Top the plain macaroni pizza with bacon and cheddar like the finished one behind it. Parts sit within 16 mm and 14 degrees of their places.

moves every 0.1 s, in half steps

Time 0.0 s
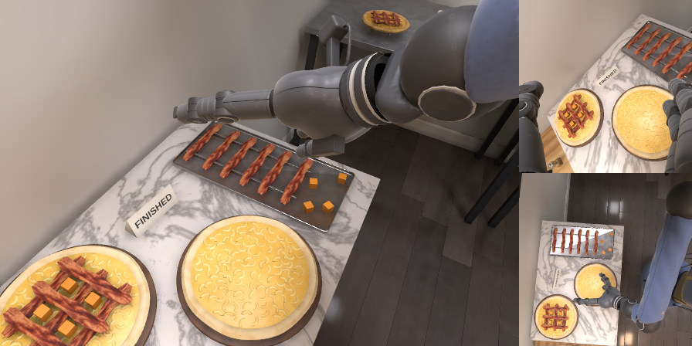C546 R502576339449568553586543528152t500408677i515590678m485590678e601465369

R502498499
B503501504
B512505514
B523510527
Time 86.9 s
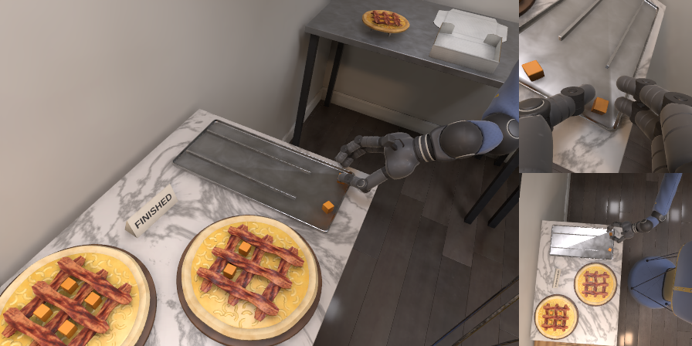C546 R564662408429565527511471595025t500475676i515523678m485523678e691566467

R503534497
R501518497
hold
hold
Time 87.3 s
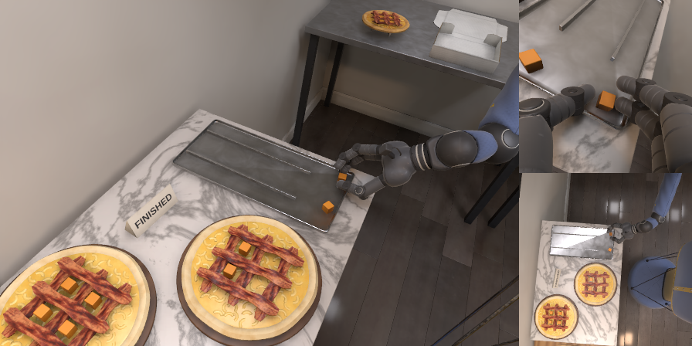C546 R565667408428564527511472595025t500475676i515523678m485523678e691568466

hold
hold
hold
R502498499
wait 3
Rt500505500i500492500m500494500
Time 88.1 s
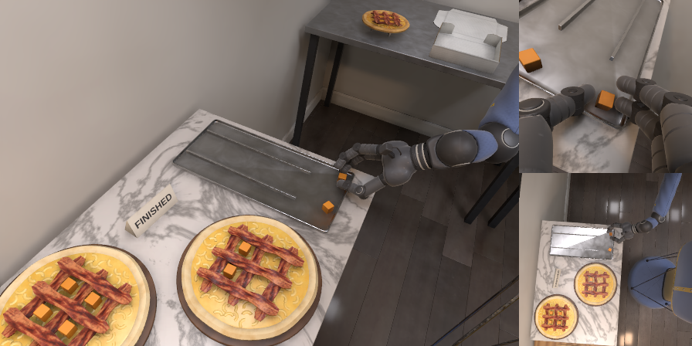C546 R565667409428564527511472595025t500475676i515523678m485523678e691568466

Ri500491500
Rt500505500i500496500
Rt500505500i500496500m500494499
Rt500505500
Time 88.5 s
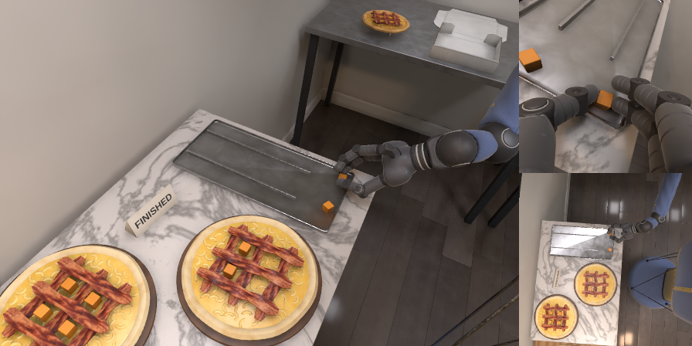C546 R565667408428564527511472595014t500481677i515516678m485518679e691568466

Rt500501499i500499500m500498499
Rt500503498i500498499m500496498
Rt500504498i500498499m500495498
Rt500505498i500497499
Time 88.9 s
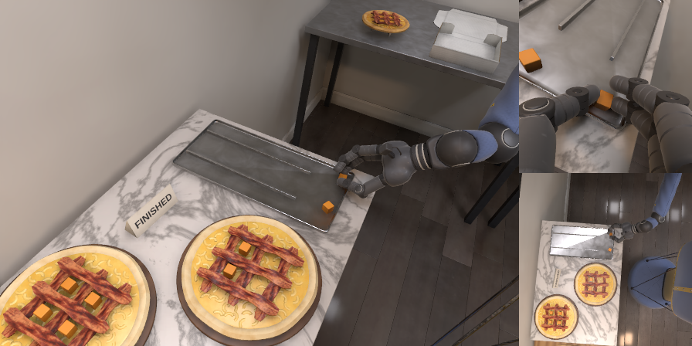C546 R565667408428564527511472595011t500482676i515514677m485517678e691568466

hold
Rm500495499
hold
Rm500494498
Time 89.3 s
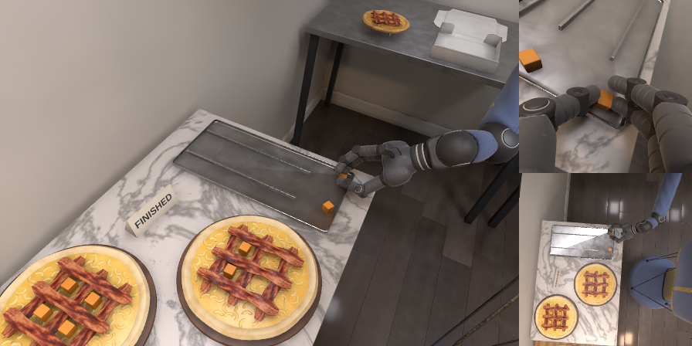C546 R565667408428564527511472595010t500482676i515512677m485518678e691568466

R500484496
R499460494502498499500e507472512
R491442484502490499500
R479436468500476500500
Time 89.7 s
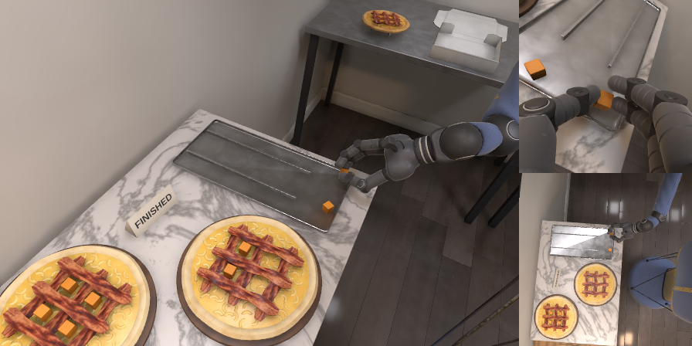C546 R564660407428564525508471595010t500482676i515512677m485518678e691564467

R470446450500466500500
R461462436500462500500
R454474430500462500500e469468520
R451484428499462498500
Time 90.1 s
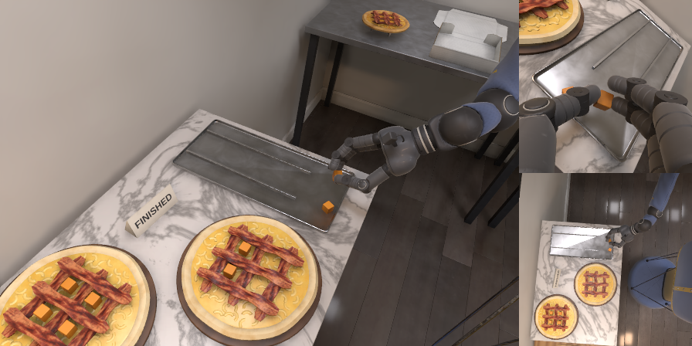C546 R555652395423564507484471594010t500482676i515512677m485518678e688557471

R451488428499462498500
R450490426497462499500
R450494426497462499500e434488513
R450494426499460498500e425488513
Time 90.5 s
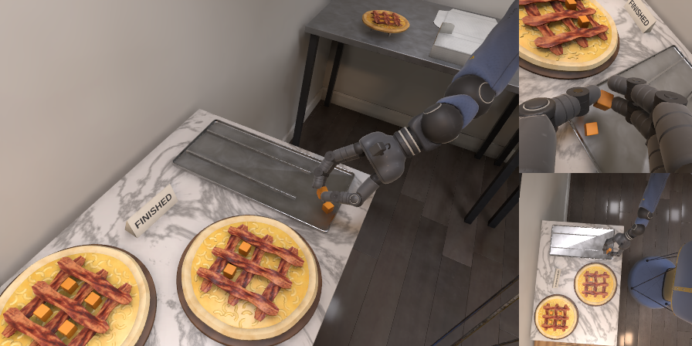C546 R546650381424564488462471588010t500482676i515512677m485518678e675556474

R450496426500460500500e422490510
R450498426500462500500e415492506
R450496426499462498500
R449496428499462498500
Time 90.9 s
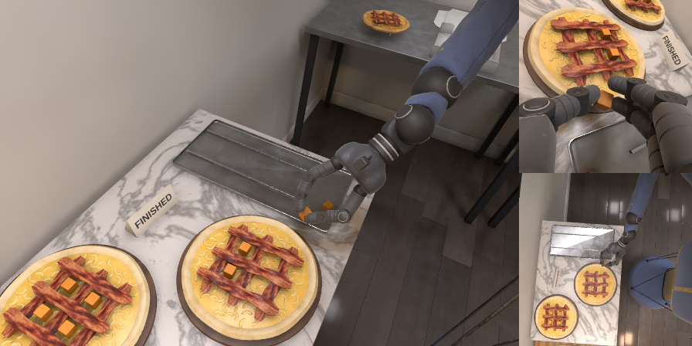C546 R533650364432564465437471572010t500482676i515512677m485518678e656555475

R449498428499462498500e402494495
R448500426499462498500e396492491
R448500426502462499500e391492484
R448500426502464499500e391492480
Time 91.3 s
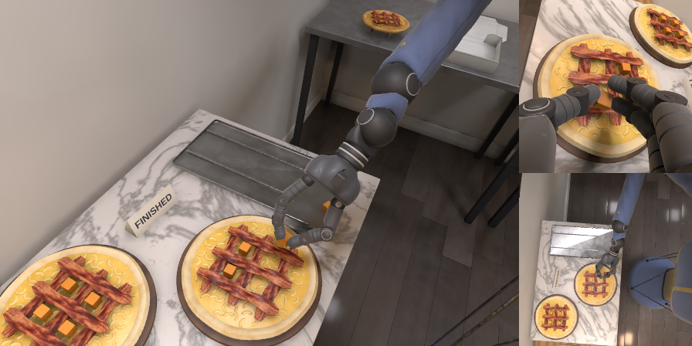C546 R522650348444564448419471551010t500482676i515512677m485518678e633555473

R449502428500464500500e391492475
R450504430500464500500e393492470
R459510441500468500500
R472516460499476498500
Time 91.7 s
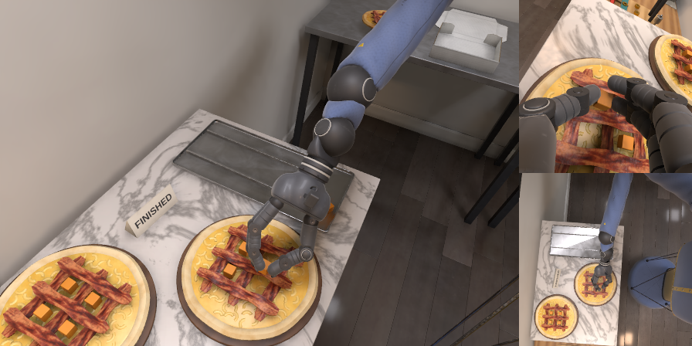C546 R512652334459564435409471529010t500482676i515512677m485518678e611554467

R486516478500486500500
R496506491500494500500
hold
R501498497
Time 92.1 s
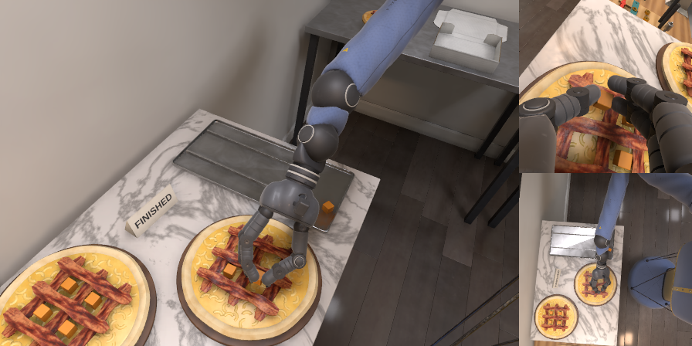C546 R510654331464564433407472523010t500482676i515512677m485518678e606554465

hold
hold
hold
hold
R501500497
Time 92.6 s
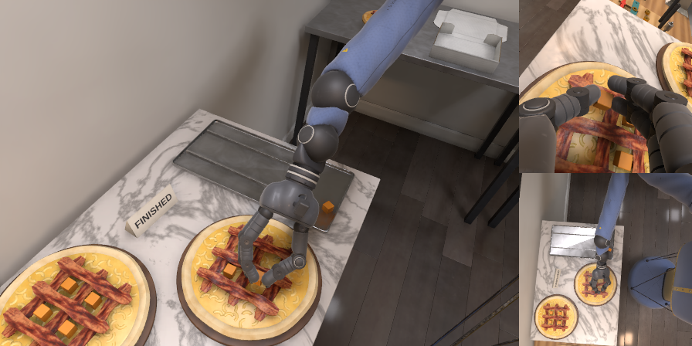C546 R510654331464564433407472523010t500482676i515512677m485518678e606554465

hold
hold
hold
R499514498
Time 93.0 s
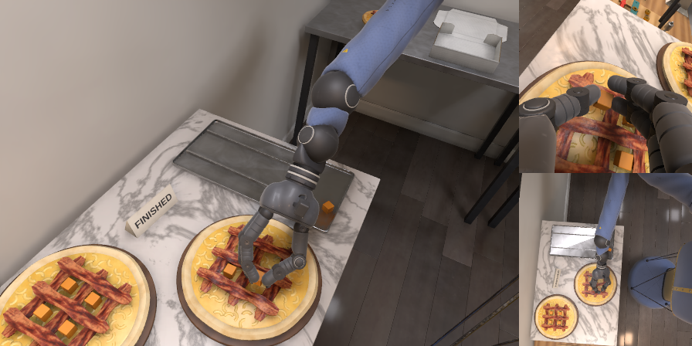C546 R510655331464564433407472523010t500482676i515512677m485518678e606555464

R500528500
R500532500e500514496
R500524500
R501512497
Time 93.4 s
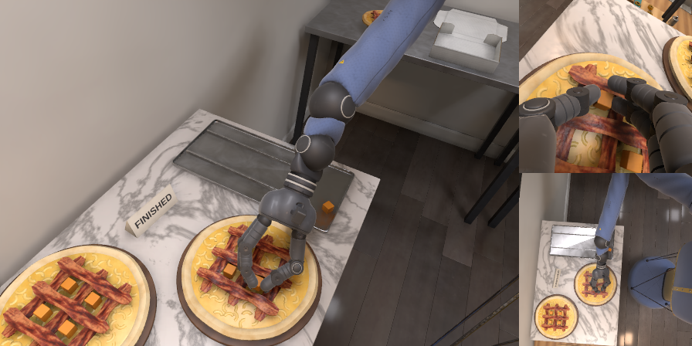C546 R510661332464564432407472523010t500482676i515512677m485518678e606558463

hold
R501500497
hold
Rt500502500
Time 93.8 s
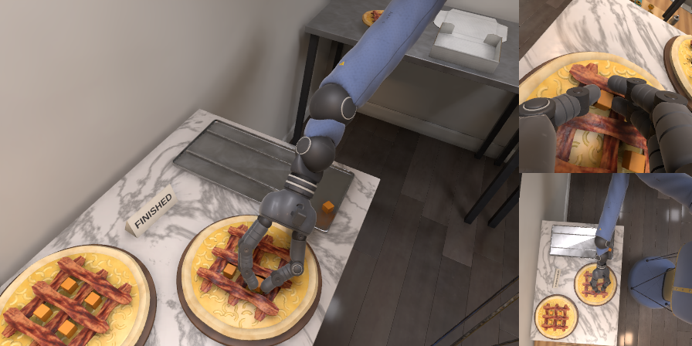C546 R510661331464564433407472523010t500482676i515512677m485518678e606558463

R499496498t500501500m500498500
R499494498t500499500i500501500m500501500
Rt500498499i500503500m500503500
Rt500497499i500504500m500504499
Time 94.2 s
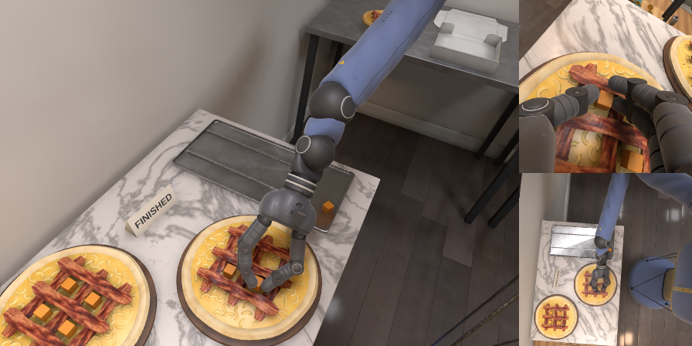C546 R510661332464564433407472523013t500480676i515513677m485519679e606558463

Rt500497500i500504500m500503500
Ri500506500m500502500
R501494497t500497501i500507501m500502500
R505474502501498502500i500506501
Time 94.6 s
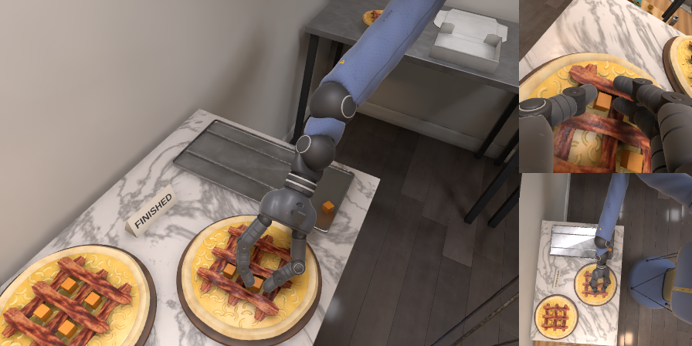C546 R510660332464564433407471523021t500477676i515520677m485522678e606558463

R513454514501492502500i500504501
R530454539500480500500e518442527
R545466563502470499500e522428532
R555478576502464499500i500501500e526432530
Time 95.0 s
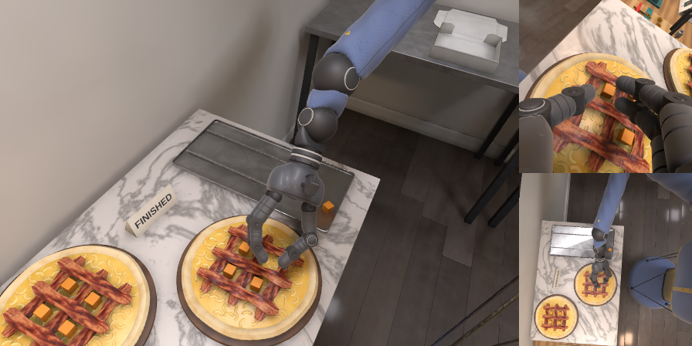C546 R518652342474565428405470507024t500476676i515522678m485523678e610547469

R559488581499460498500e522438525
R557492582499460498500e512442519
R557494580501460497500e501440513
R559496581501460497500e492444508
